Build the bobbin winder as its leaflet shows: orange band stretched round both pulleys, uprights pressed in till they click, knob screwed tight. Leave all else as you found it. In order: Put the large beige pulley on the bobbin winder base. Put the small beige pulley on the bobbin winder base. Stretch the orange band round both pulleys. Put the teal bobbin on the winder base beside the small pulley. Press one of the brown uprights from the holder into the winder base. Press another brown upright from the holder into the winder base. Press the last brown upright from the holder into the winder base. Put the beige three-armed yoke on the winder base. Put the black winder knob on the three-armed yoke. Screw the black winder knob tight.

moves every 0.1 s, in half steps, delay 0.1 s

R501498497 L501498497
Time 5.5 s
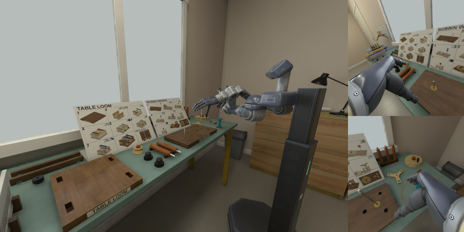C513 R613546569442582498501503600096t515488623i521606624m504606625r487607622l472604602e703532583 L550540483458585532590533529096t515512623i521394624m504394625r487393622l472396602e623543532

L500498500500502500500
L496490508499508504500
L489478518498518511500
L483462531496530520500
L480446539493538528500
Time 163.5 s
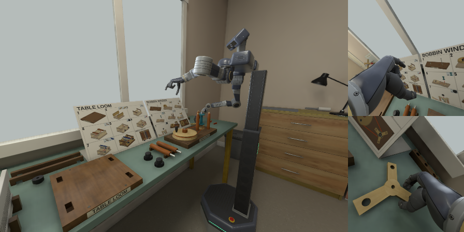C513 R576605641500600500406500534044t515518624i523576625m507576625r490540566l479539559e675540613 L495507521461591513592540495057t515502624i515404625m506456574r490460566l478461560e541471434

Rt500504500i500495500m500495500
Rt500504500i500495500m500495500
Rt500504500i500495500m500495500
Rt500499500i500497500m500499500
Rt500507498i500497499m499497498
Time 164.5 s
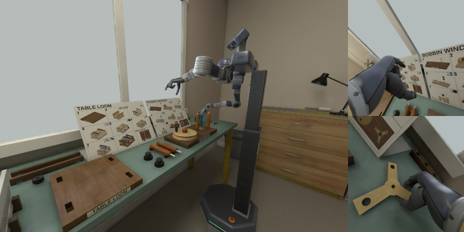C513 R576605641500600500406500534028t515525624i523568625m506568625r490540563l479539557e675540613 L495507522461591513592540495057t515502624i515404625m506456574r490460566l478461560e541471434

R502484499r500500497l500500498
R502468499r500500497l500500498e506490513
R503456497500498500500
R501448491498494501500
R500428483498488501500r499501498l500501499
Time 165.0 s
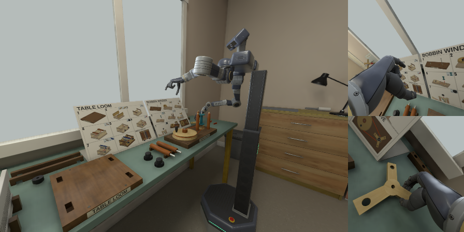C513 R576601641500600500406500533028t515525624i523568625m506568625r491540559l479539554e676539614 L495507522461591513592540495057t515502624i515404625m506456574r490460566l478461560e541471434

R498410471500482500500
R495398460500478500500
R493394449500476500500t501516496r500501499l500501499e494462544
R491398437500476500500e488462544
R490404429497476499500
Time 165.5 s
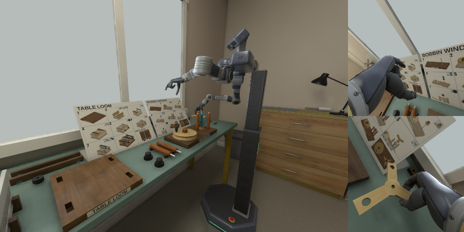C513 R574574632500600500401500516028t515525624i523568625m506568625r490541557l479540552e678531623 L495507522461591513591540495057t515502624i515404625m506456574r490460566l478461560e541471434

R490412421497476499500r500502499l500501499
R489420413500476500500
R486430403500476500500
R486440397500476500500e433478532
R486454393498476501500e424480524
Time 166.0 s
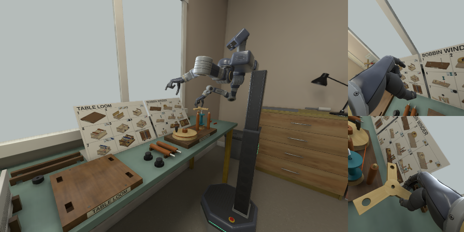C513 R571551609500600500400500493028t515525624i523568625m506568625r490543556l478542551e667524633 L495507522461591513592540495057t515502624i515404625m506456574r490460566l478461560e541471434

R485468389498478501500e414488515
R484486391500478500500e415498504
R487502401500480500500e423502493
R492512427498484501500e447506489
R496514453498490501500
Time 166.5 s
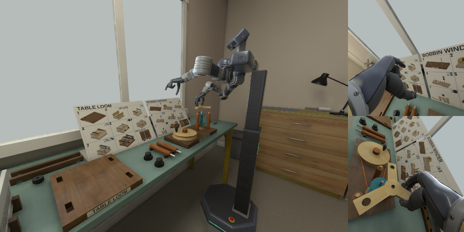C513 R566544579501600500404501472028t515525624i523568625m506568625r490543556l478542551e645521636 L495507521461591513592540495057t515502624i515404625m506456574r490460566l478461560e541471434

R501510478
R502502495498498501500
hold
hold
hold
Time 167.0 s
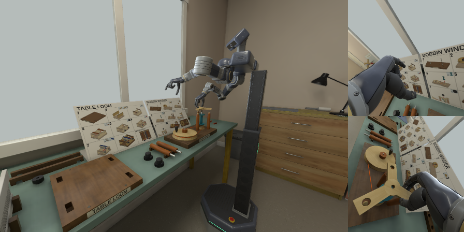C513 R565546573501600499406500467028t515525624i523568625m506568625r490543556l478542551e641522635 L495507521461591513592540495057t515502624i515404625m506456574r490460566l478461560e541471434

hold
R503508501498500501500
R503514501496500501500
R504514501
R504510501
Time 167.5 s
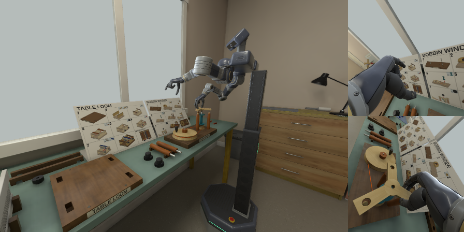C513 R565549573500600498406499467028t515525624i523568625m506568625r490543556l478542551e643524634 L495507521461591513592540495057t515502624i515404625m506456574r490460566l478461560e541472434

R503510501
R503510501
hold
hold
hold
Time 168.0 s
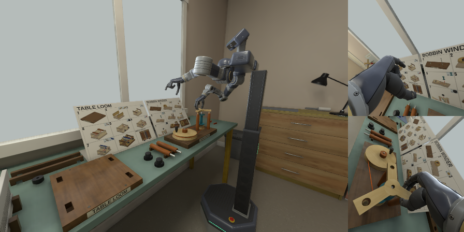C513 R565551573500600498406499467028t515525624i523568625m506568625r490543556l478542551e644525633 L495507521461591513592540495057t515502624i515404625m506456574r490460566l478461560e541472434

R502504499
R502510499
R504514501
R504514501
R504512499
R502512499
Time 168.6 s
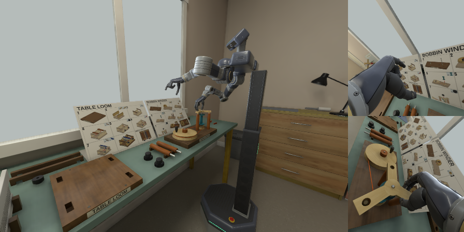C513 R565554573500600498406499467028t515525624i523568625m506568625r490543556l478542551e646526632 L495507521461591513592540495057t515502624i515404625m506456574r490460566l478461560e541472434

R503514501
R503512501
R504506499
R504502499
hold
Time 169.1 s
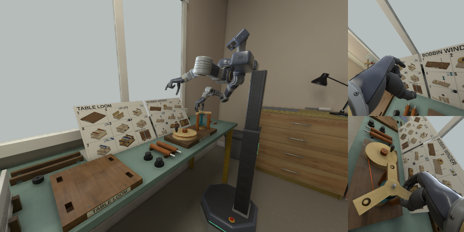C513 R565557573500600498406499467028t515525624i523568625m506568625r490543556l478542551e647528632 L495507521461591513592540495057t515502624i515404625m506456574r490460566l478461560e541471434

hold
R502500499t500508498i500496499m500496499
R502496499t500501500i500500501m500499500
Rt500499500i500502500m500502500
Rt500498500i500503500m500503500
Rt500497500i500504500m500504500
R504498501t500495500i500505500m500505500r500499502l500499501
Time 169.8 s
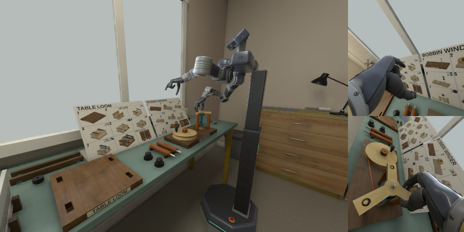C513 R565556573500600498406499467032t515523624i523570625m506570625r490543556l478542551e647527632 L495507521461591513592540495057t515502624i515404625m506456574r490460566l478461560e541472434

Rm500504500r500497503l501497503
Rm500503500r500498506l500499504
Ri500501500r500499504l500499503
Rl501500506
Rr500500502
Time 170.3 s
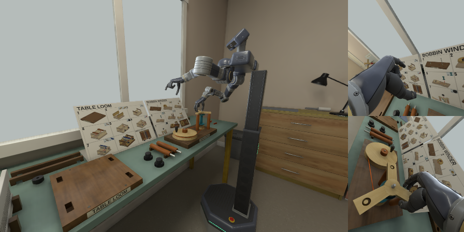C513 R565556573500600498406499467042t515518624i523575625m506575625r490541561l478540554e647527632 L495507521461591513592540495057t515502624i515404625m506456574r490460566l478461560e541472434

R504500499
Rr500500502
Rr500500502
R503500501r500500502
Rr500500502
R504488501
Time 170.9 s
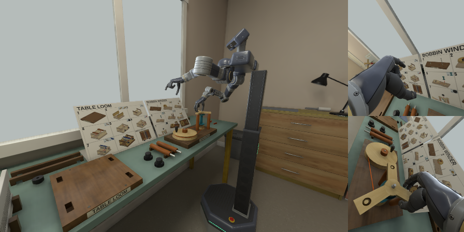C513 R565556573500600498406499467042t515518624i523575625m506575625r490541564l479540559e647528632 L495507521461591513592540495057t515502624i515404625m506456574r490460566l478461560e541472434

R504470501
R503452501e477476514
R503438501l500499500e470468519
R503438501e472470516
R502450499e475476513
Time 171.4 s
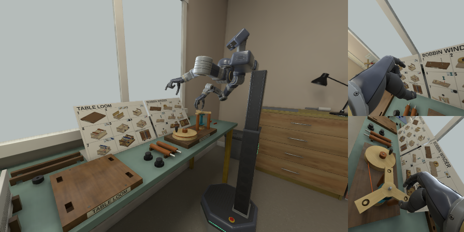C513 R565547573500600498406499467042t515518624i523575625m506575625r490541566l479539559e643523634 L495507521461591513592540495057t515502624i515404625m506456574r490460566l478461560e541471434

R504468499e484484508
Re493494505
hold
R503498501
hold
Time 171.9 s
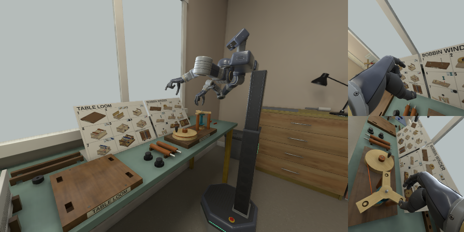C513 R565540573500600498406499467042t515518624i523575625m506575625r490541566l479539559e639519636 L495507521461591513592540495057t515502624i515404625m506456574r490460566l478461560e541472434

hold
B501503501
B503508502
B504512503
B505515504
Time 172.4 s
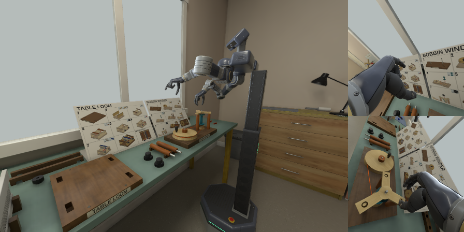C513 R564539573500600498406499466042t515518624i523575625m506575625r490541566l479539559e637519635 L494506521461591513591540495057t515502624i515404625m506456574r490460566l478461560e540471433

B506519505
B507523506
B508527507
B509530508
B510533509
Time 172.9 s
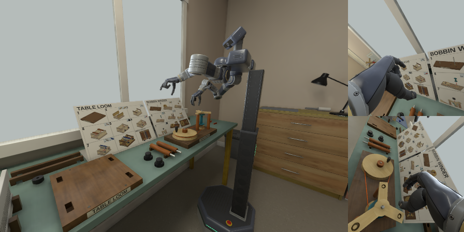C513 R553539564500600498407499465042t515518624i523575625m506575625r490541566l479539559e625519628 L484507510461591512592540497057t515502624i515404625m506456574r490460566l478461560e532471424

B511536510
B512540511
B512543511
B513545512
B515548513
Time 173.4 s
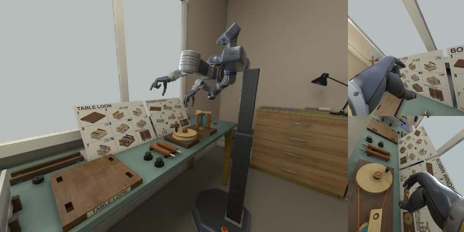C513 R534539547500600498408499461042t515518624i523575625m506575625r490541566l479539559e603519614 L467507491460591510592540501057t515502624i515404625m506456574r490460566l478461560e518471407

B516551514
B516553514
B516555515
B517557515
B517559516
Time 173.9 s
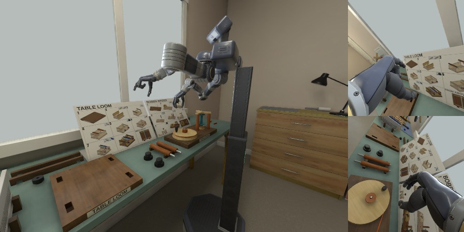C513 R508539523500600498410499456042t515518624i523575625m506575625r490541566l479539559e574519594 L445507464460591508592540506057t515502624i515404625m506456574r490460566l478461560e501471382

B518561516
B518562517
B519563517
B519564517
B519564517
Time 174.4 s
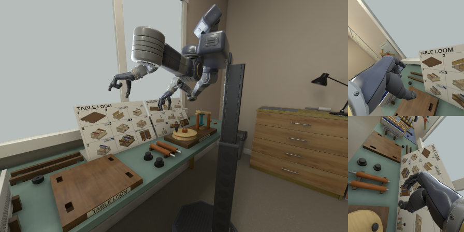C513 R483539496500600498413499451042t515518624i523575625m506575625r490541566l479539559e541519568 L423507433459591506591540511057t515502624i515404625m506456574r490460566l478461560e482471352

B519565517
B519565518
B519565518
B519564517
B519564517
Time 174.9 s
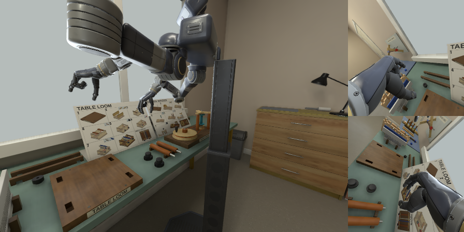C513 R455539463501600498416499445042t515518624i523575625m506575625r490541566l479539559e508519538 L399507395459591503590540517057t515502624i515404625m506456574r490460566l478461560e464471318

B519564517
B518563517
B518561516
B518559516
B517558515
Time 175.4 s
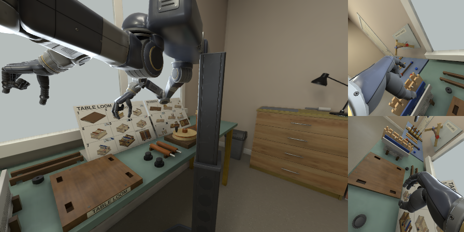C513 R430539428501600498420499440042t515518624i523575625m506575625r490541566l479539559e478519507 L379507357459591500589540523057t515502624i515404625m506456574r490460566l478461560e448471285

B517556515
B516554515
B515552514
B515549513
B514546512
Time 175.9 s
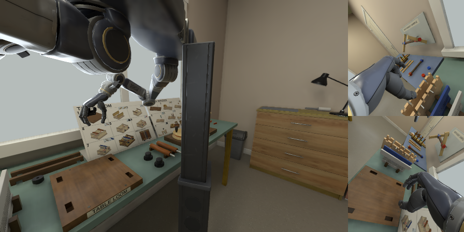C513 R409539395501600498424499435042t515518624i523575625m506575625r490541566l479539559e454519478 L363507322459591498587540528057t515502624i515404625m506456574r490460566l478461560e436471254

B513544512
B512541511
B512538510
B511535509
B509531509
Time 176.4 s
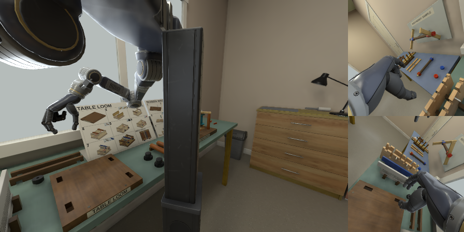C513 R394539367501600498427499431042t515518624i523575625m506575625r490541566l479539559e436519455 L351507291459591496586540532057t515502624i515404625m506456574r490460566l478461560e428471230

B508527508
B508524506
B507521505
R503500503 B505517505
B504513504
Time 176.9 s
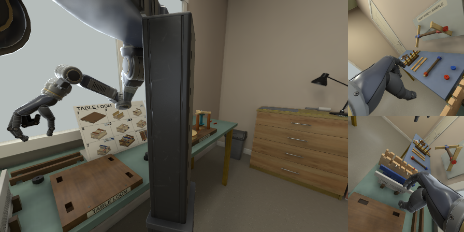C513 R386539351501600498429499429042t515518624i523575625m506575625r490541566l479539559e425519440 L345507274459591495585540535057t515502624i515404625m506456574r490460566l478461560e424471215

B503509502
B501505501
hold
hold
hold
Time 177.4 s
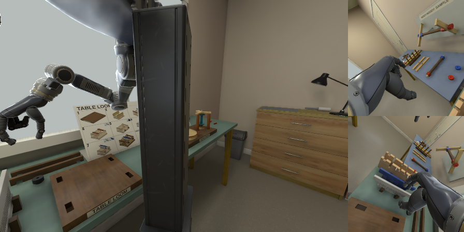C513 R383539346501600498430499429042t515518624i523575625m506575625r490541566l479539559e422519436 L343507269459591495585540536057t515502624i515404625m506456574r490460566l478461560e423471211

hold
hold
hold
hold
hold
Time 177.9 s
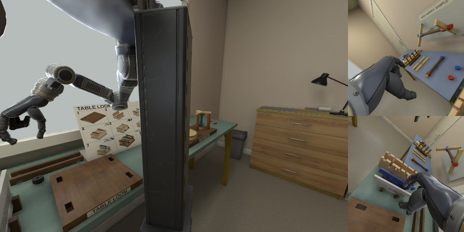C513 R383539346501600498430499429042t515518624i523575625m506575625r490541566l479539559e422519436 L343507269459591494585540536057t515502624i515404625m506456574r490460566l478461560e423471211

hold
R488498515t500495500i500506500m500505500
R469496528
R449500543
R437508556i500501500
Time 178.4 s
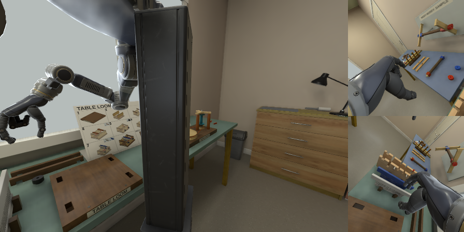C513 R381539348501600498430499429047t515516624i523578626m506578625r490541566l479539559e423519437 L343507269459591494584540536057t515502624i515404625m506456574r490460566l478461560e423471211

R429516563498500507500
R425524566497498516500e536510517
R430536567499498528500e551522512
R433546563499498534500e556534504
R437556558502496523500
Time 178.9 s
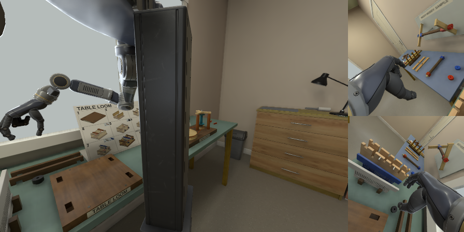C513 R359545366490599497431491428052t515513624i523580625m506580625r490541566l479539559e432521441 L343507269459591494585540536057t515502624i515404625m506456574r490460566l478461560e423471211

R441568550504496505500
R452584538505496484500
R464596525504496469500
R479600512504498473500e460500476
R495602504504500486500e483516474
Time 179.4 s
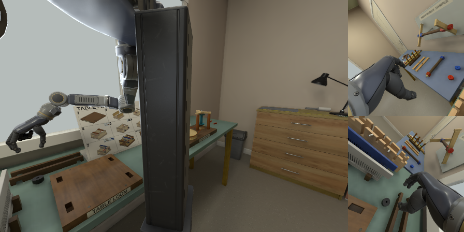C513 R344566378493600499434495425052t515513624i523580625m506580625r490541566l479539559e430524438 L343507269459591494584540536057t515502624i515404625m506456574r490460566l478461560e423471211

R504596501502500495500e499526473
R506584500e504528473
R505564502e504522480
R503544501e501514485
R501520502e499506492
